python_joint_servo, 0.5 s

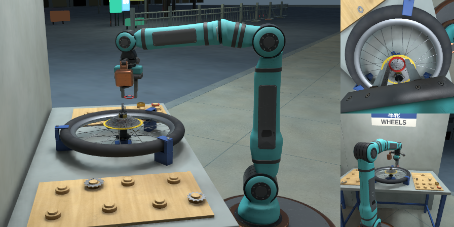R joints 27 -4 100 0 84 -95, 558 -254 197, -1 0 -100, -92 38 1, 43. Camera 884 1357 601, -29 -92 -28, -95 30 0
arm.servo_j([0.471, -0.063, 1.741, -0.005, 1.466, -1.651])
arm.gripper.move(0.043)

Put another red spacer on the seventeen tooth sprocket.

arm.servo_j([0.330, -0.045, 1.711, 0.004, 1.477, -1.512])
arm.gripper.move(0.034)
